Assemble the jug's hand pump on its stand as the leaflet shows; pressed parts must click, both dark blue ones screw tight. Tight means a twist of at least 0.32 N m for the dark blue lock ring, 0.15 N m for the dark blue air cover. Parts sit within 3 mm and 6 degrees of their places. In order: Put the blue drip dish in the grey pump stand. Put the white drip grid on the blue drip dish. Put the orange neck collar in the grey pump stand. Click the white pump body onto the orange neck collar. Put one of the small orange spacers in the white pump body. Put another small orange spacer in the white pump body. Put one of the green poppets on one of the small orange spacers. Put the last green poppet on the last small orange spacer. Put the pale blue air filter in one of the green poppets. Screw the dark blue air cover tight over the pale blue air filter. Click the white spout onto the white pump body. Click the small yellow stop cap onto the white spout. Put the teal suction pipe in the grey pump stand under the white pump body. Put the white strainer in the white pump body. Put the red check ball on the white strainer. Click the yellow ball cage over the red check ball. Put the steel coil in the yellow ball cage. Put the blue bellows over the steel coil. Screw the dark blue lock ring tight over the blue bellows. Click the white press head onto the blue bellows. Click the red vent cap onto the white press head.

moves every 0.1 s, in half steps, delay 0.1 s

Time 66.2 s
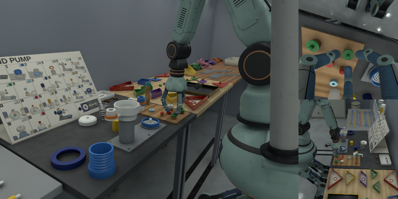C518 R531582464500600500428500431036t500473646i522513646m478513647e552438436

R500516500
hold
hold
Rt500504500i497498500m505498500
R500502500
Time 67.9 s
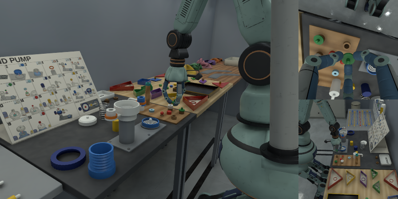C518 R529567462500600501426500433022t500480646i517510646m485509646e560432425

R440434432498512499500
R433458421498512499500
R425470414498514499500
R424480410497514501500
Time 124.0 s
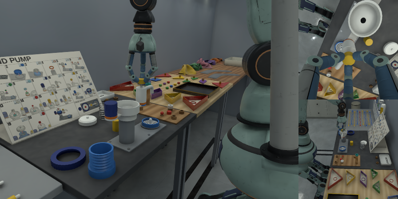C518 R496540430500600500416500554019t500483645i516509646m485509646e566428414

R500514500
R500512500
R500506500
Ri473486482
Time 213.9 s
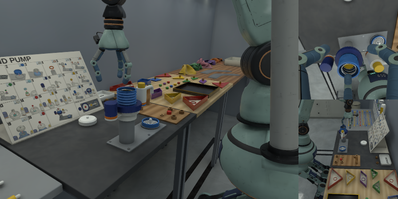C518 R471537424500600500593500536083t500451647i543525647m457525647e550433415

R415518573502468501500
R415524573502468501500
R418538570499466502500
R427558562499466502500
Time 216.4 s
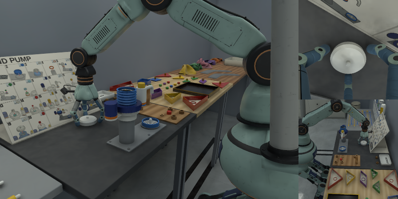C518 R441588450500600500556500583082t500451647i543525647m457525647e509475431

Rt500505500i496497500m504497500
R500502500
Rt500505500i496498500m504497500
Rt500505500i495498500m504498500
Rt500505500i495498500m505498500
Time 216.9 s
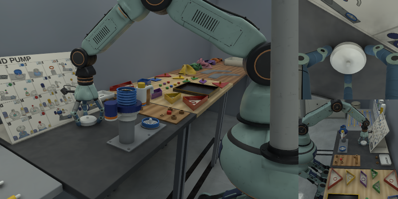C518 R441589450500600500556500583073t500456647i539522647m461522647e508475431

Rt500506500i496497500m505498500
Rt500508498i490494498m510494498
R500498500t500526491i468481487m532481487
R500486500t500541480i451472468m548472469
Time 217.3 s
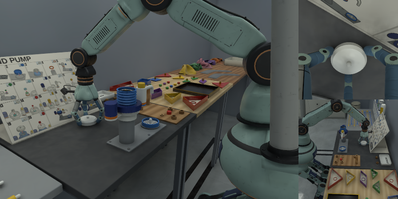C518 R441589450500600500556500583066t500460647i536521647m464521647e508475431

R500468500t500545475i447470460m552470461
R500442500500492500500t500544476i448470461
R501418498500482500500t500542477
R506398494500470500500t500542478
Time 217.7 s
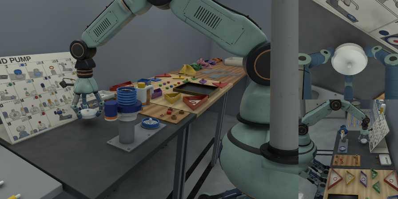C518 R441579450500600500553500585063t500463645i535522646m465521646e511471430

R514388488500458500500
R528392478501454498500
R543402464501454498500
R559418448499454497500
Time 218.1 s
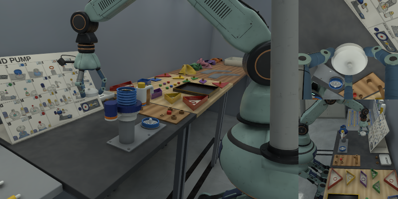C518 R445556446499600501524500597063t500463645i535522646m465521646e520457426

R571432439499452497500
R579446433498452499500
R582454430498454499500
R585456427501454498500
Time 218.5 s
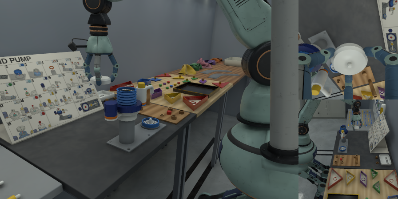C518 R461541433499600500488500599063t500463645i535522646m465521646e536442419

R585460427501454498500
R579468431499462497500
R573478438499472497500
R549500459499486497500
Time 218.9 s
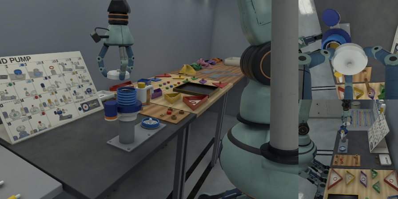C518 R479533417499600501458499591063t500463645i535522646m465521646e555431414

R524518478499494497500
R507518492
R501506498
hold
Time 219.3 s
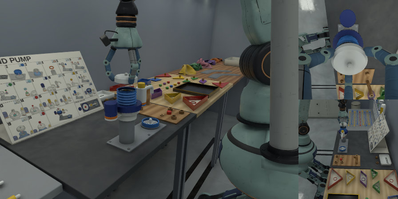C518 R484535413500600500454500589063t500463645i535522646m465521646e560430413

hold
R501512498
R503524497502500501500
R504524495504500501500
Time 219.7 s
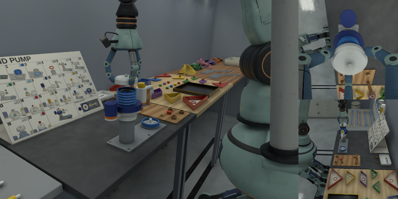C518 R484537413500600500454500589063t500463645i535522646m465521646e559430413

R501520496
R501516498
R500512500
R500506500
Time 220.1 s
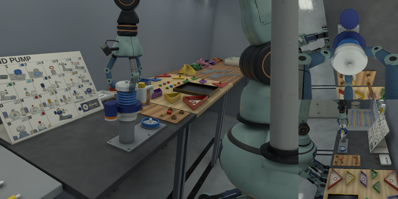C518 R485541412500600502454498589063t500463645i535522646m465521646e558430412

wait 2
R500508500
R500516500
R500522500
R500528500
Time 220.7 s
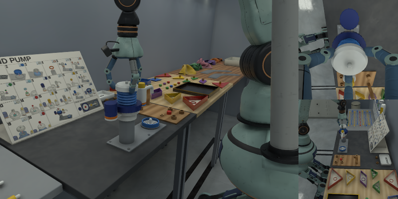C518 R485542412499600502454498589063t500463645i535522646m465521646e557430412

R500526500
hold
R500516500
R500506500
R500506500
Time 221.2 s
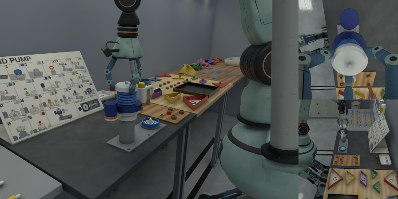C518 R485542412499600502454498589063t500464645i535522646m465521646e557431412

hold
R500506500
hold
Rt500533485i458474476m542475476
Rt500512497i483490496m517490496
Rt500499500i500500501m499500500
Rt500497500i502501500m498501500
Rt500496500i503502500m497502500
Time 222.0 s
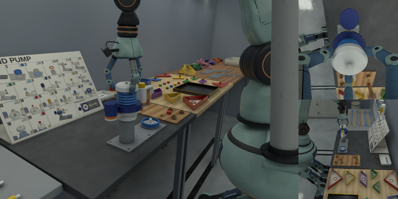C518 R485542412499600502454498589067t500461645i537523646m463522646e557430412

Rt500490501i506503500m494503500
Ri507503500m494503500
Ri503501500m497501500
R500496500
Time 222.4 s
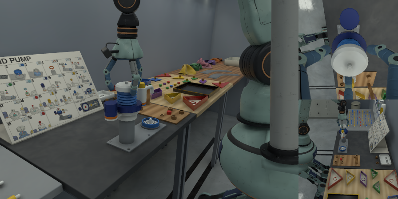C518 R485543412500600502454498589082t500452646i543525646m458525646e557431412

R500482500
R500466500
R500460500
R500464500i500499500
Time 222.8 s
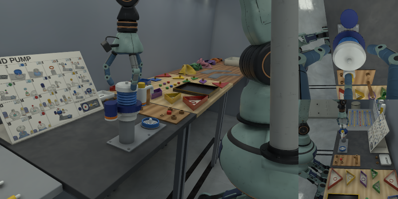C518 R485538412499600502454498589083t500451646i543525646m457525646e559430412

R498476499
hold
hold
hold
R508492513t500512500i490494500m510494500
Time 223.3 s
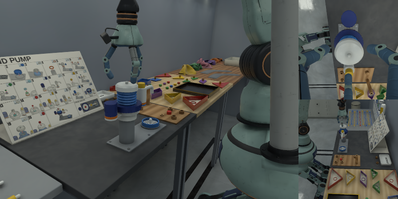C518 R485534412500600502454498589083t500451646i543525646m457525646e561429412

R520484530500496500500
R540492557500484500500t500512500i490494500m510494500
R555508583501472498500t500511500i490494500m510494500
R563522596501462498500t500511500i490494500m510494500
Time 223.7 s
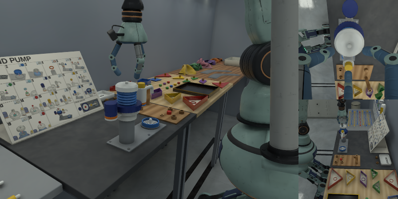C518 R489532419499600502449498586061t500463646i534519646m466520646e566428413

R564530601501454498500t500510500i490494500m510494500
R566534602501450498500t500505499i493496498m506496498
R566536602501450498500t500519492i476487488m523487488
R567534602501450498500t500505499i493496498m507496498
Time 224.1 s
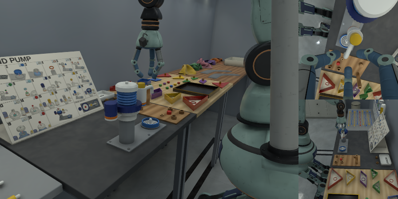C518 R503538441500600501424499565036t500475646i523513646m477513646e571427413

R566536602501450498500t500515494i482490491m518490491
R564546601501448498500t500491504i510506506m490506506
R559558595501448498500t500491504
R552578580500450500500
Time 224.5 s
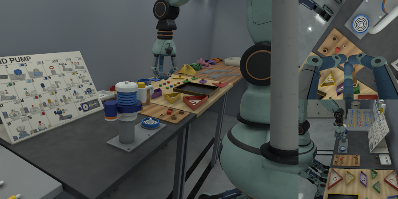C518 R517546463500600500405500532005t500487642i508504640m492505640e567428417

R541596562500450500500
R524606537503456499500m498501501
R511608518503466499500
R504586508502480501500
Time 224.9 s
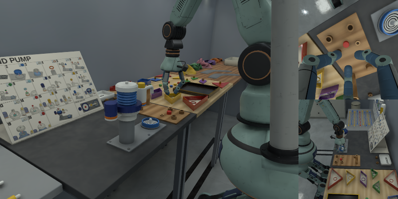C518 R526566477500600499400500496031t500476647i520512646m480512646e557435432

R501556503502492501500
R503528499
R501510498
hold
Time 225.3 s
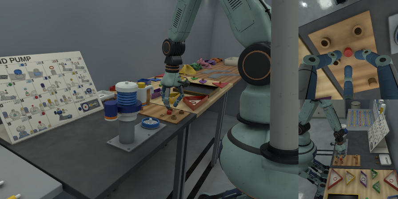C518 R527579478500600500401500487031t500476647i520512646m479512647e551441441

hold
R499514502
R499528502
R499534502
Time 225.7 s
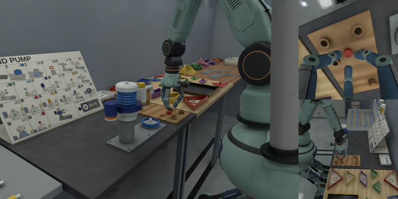C518 R527581478500600500401500487031t500476647i520512646m479512647e550442442

R499530502
R500518500
hold
hold
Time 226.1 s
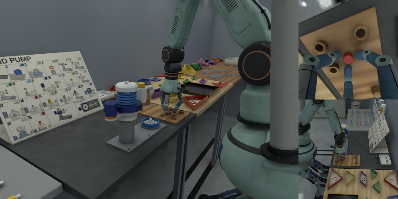C518 R527587478500600500401500487031t500476647i520512646m479512647e547446446

hold
Rt500505500i496498500m504497500
R500502500
Rt500505500i496498500m504498500
Rt500505500i496497500m505498500
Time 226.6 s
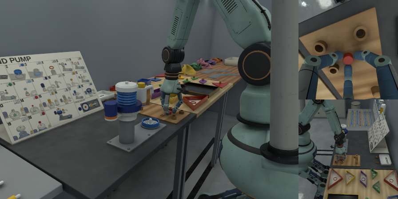C518 R527587478500600500401500487025t500480647i518510647m482510647e547446446

Rt500505500i496497500m505498500
R500498500t500505500i496497500m505497500
R500484500t500508496i490494494m510494494
R500466500t500516491i479488486m521488486
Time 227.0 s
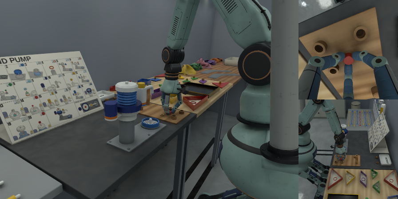C518 R527587478500600500401500487019t500484647i515509647m485509648e547446446

R500438500500498500500t500522486i471484478m528483478
R498410499500494500500i472485480
R494392492500490500500m527485480
R488386479498488499500i473485480
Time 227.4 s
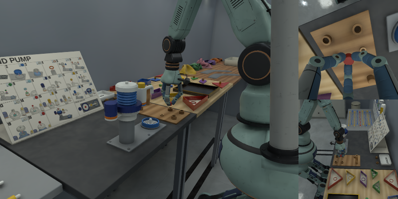C518 R527574478500600500401500485015t500486646i514508646m486508646e553438437

R473392460498488499500
R461406441498488499500
R447426424500488500500
R439444410500486500500
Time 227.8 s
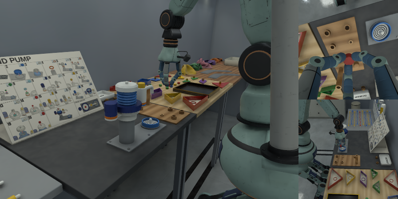C518 R521550470500600500403500476015t500486646i514508646m486508646e565430421

R435456403498486499500
R435462403498488499500
R435464403498488499500
R433462398497486501500
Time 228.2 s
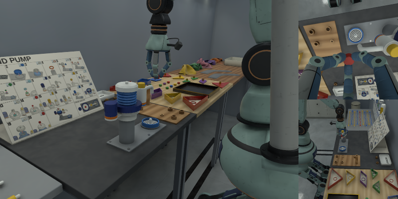C518 R508539449500600501406501467015t500486646i514508646m486508646e571427413

R434464398497486501500
R434466400497488501500
R434474405497490501500
R440482409498492499500
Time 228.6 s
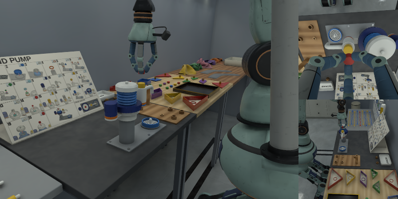C518 R494530427500600501409501458015t500486646i514508646m486508646e570427413

R458504436498494499500
R477522467
R492518487t500520488i472486480m528485480
R497506495497500501500
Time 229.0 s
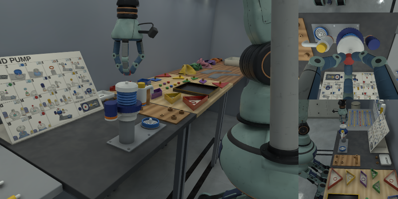C518 R485530414500600501411501454015t500486646i514508646m486508646e562429412

R501502498
R500502500
hold
hold
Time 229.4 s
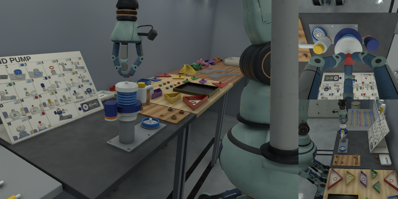C518 R484531413500600500411500454015t500486646i514508646m486508646e562429412

R502510501499500502500
R504518501
R502518501499500502500
R500516500
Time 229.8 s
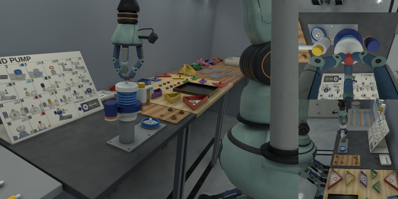C518 R485534413499600500411499454015t500486646i514508646m486508646e562429413

R501514498
R500512500
R500508500
hold
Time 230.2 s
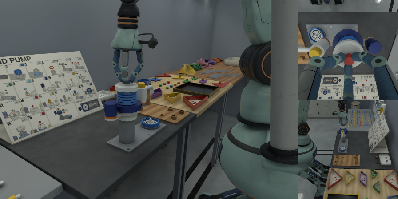C518 R485536413499600500411499454015t500486646i514508646m486508646e561429413

hold
R500508500
R500512500
R500518500
R500522500
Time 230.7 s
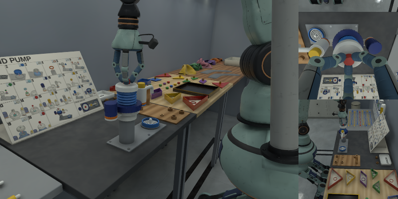C518 R485537413498600500411498454015t500486645i514508646m486508646e560429413

Ri474485481m527484480
hold
R498508499
R498502499i473493483m526483482
